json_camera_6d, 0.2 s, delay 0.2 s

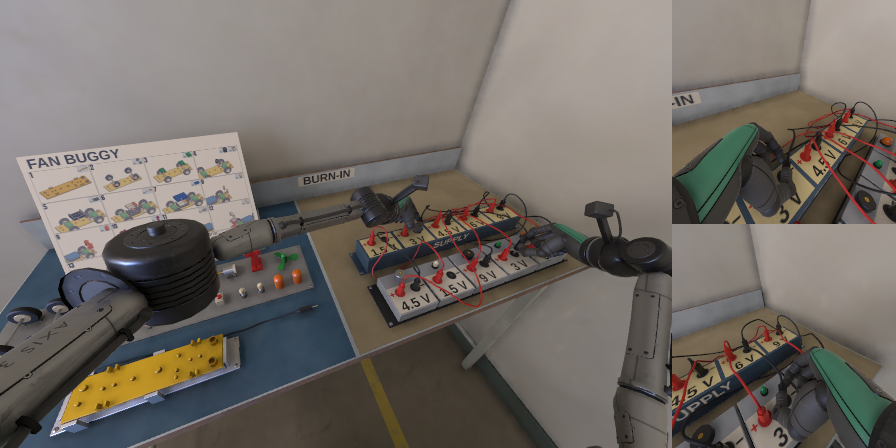R 442 53 584, -53 32 78, 59 -53 61, 1, tips 19 35 107, 19 56 108, 6 45 62, -10 43 56, -22 42 51. L 217 0 624, 68 57 46, -9 69 -72, 1, tips 19 -34 108, 18 -56 109, 7 -45 63, -10 -44 56, -22 -42 51. Base. Head 0 31. Camera 472, 0 -76 -65
{"right": {"position": [0.442, 0.053, 0.584], "rotation": [-0.613, -0.785, -0.091, 0.586, -0.529, 0.614], "gripper": 0.001, "thumb": [0.019, 0.035, 0.107], "index": [0.019, 0.056, 0.108], "middle": [0.006, 0.045, 0.062], "ring": [-0.010, 0.043, 0.056], "little": [-0.022, 0.042, 0.051]}, "left": {"position": [0.217, 0.000, 0.624], "rotation": [0.729, -0.444, -0.520, -0.093, 0.689, -0.719], "gripper": 0.001, "thumb": [0.019, -0.034, 0.108], "index": [0.018, -0.056, 0.109], "middle": [0.007, -0.045, 0.063], "ring": [-0.010, -0.044, 0.056], "little": [-0.022, -0.042, 0.051]}, "base": [0.000, 0.000, 0.000], "head": [0.001, 0.540]}

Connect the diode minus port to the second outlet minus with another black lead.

{"right": {"position": [0.442, 0.057, 0.587], "rotation": [-0.613, -0.785, -0.091, 0.586, -0.529, 0.614], "gripper": 0.000, "thumb": [0.018, 0.048, 0.099], "index": [0.021, 0.043, 0.099], "middle": [0.006, 0.046, 0.061], "ring": [-0.010, 0.044, 0.055], "little": [-0.022, 0.042, 0.051]}, "left": {"position": [0.217, 0.001, 0.625], "rotation": [0.729, -0.445, -0.520, -0.092, 0.689, -0.719], "gripper": 0.000, "thumb": [0.022, -0.062, 0.087], "index": [0.025, -0.030, 0.087], "middle": [0.007, -0.045, 0.062], "ring": [-0.010, -0.044, 0.056], "little": [-0.022, -0.042, 0.051]}, "base": [0.000, 0.000, 0.000], "head": [0.001, 0.540]}
